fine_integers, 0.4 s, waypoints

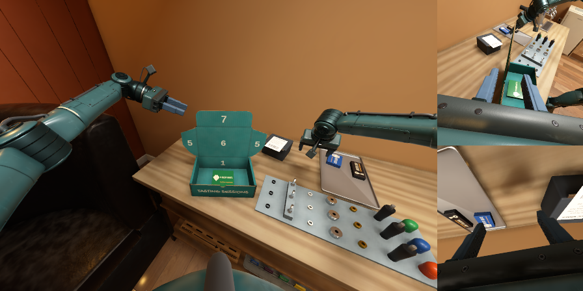R 599 -399 132, 41 -32 -85, 51 86 -8, 88. L 628 136 302, -1 -91 -41, -100 2 -1, 40. Base. Camera 117 0 513, 81 0 -59, 0 -100 0
59929,-39913,13222,6693,25361,-2945,8761,62812,13584,30208,14918,-15273,9774,3990,0,0,0

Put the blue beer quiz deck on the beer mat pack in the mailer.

65080,-54555,11565,7837,23084,-3156,8761,62836,13556,30220,14917,-15274,9769,3990,13,11,-4
